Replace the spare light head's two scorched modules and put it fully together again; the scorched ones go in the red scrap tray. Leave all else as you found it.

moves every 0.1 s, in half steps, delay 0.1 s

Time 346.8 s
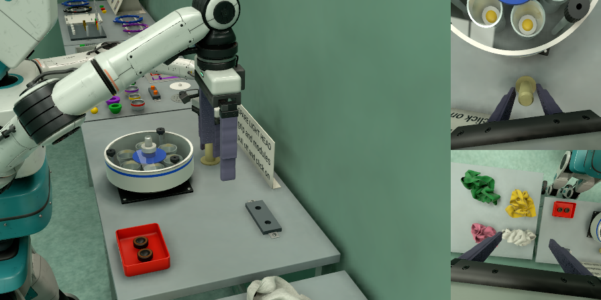C528 R492622463500600500473500596128e429589441 L484713638500600500438500579056e409636644

hold
hold
L500500500500500500466
hold
hold
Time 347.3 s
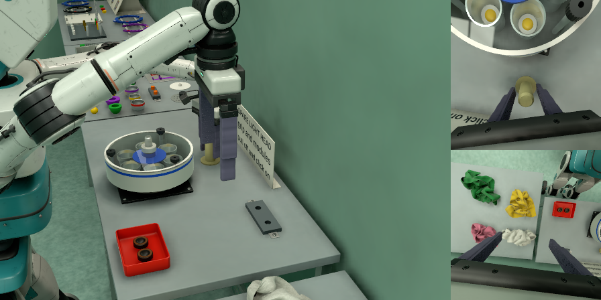C528 R492622463500600500473500596128e429589441 L484713638500600500438500579052e409636644

hold
hold
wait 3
L500490500
L500476500
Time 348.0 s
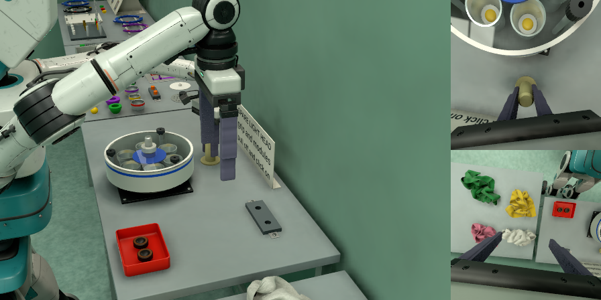C528 R492622463500600500473500596128e429589441 L484712637500600500438500579033e409636644

L500454500
L497434497
L489414491
L477404484
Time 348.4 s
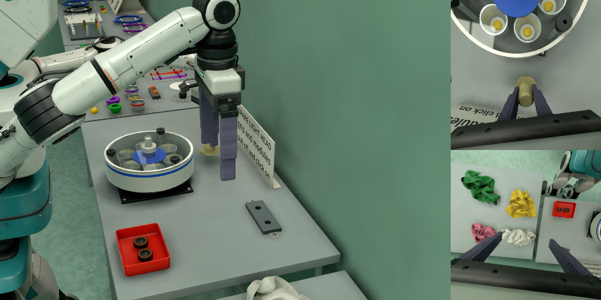C528 R492622463500600500473500596128e429589441 L483699637500600500438500579033e408629645

L462406474
L451414465e464450525
L437426457
L428440449
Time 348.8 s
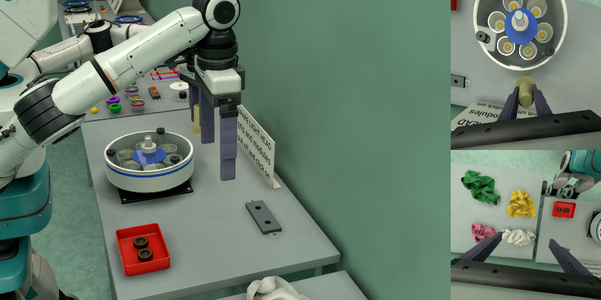C528 R492622463500600500473500596128e429589441 L472680629501600501438500579033e400619651

L422454444
L416466442
L413480439
L415492439
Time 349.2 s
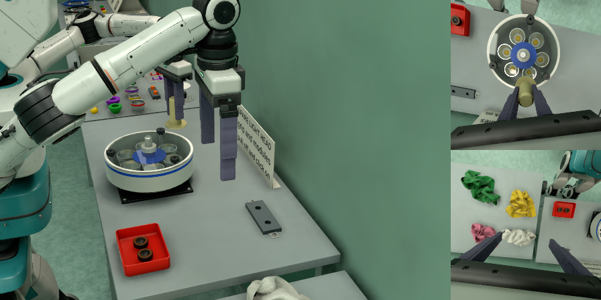C528 R492622463500600500473500596128e429589441 L454672617501600501438500579033e391615657

L425500447e473490514
L438506455
L460510470
L480510484
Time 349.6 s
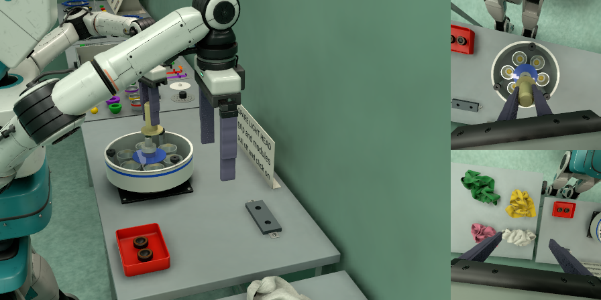C528 R492622463500600500473500596128e429589441 L441672608501600501438500579033e387614659

L491506492
L495504496
hold
hold
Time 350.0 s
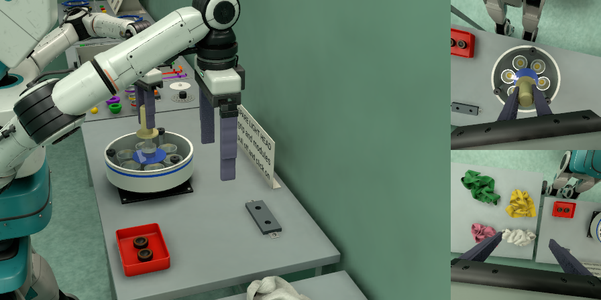C528 R492622463500600500473500596128e429589441 L439674607500600500438500579033e387614660

hold
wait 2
L500508500
L500516500
L502524501
